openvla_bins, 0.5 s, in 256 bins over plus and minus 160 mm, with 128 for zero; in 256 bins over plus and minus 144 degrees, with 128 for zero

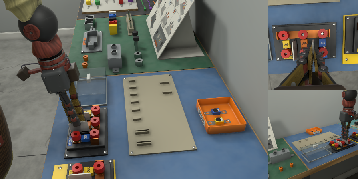R -158 80 787, 17 80 58, 7 57 -82, 2. Camera 583, -4 -82 -57

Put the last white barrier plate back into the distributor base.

131 131 130 127 125 132 0
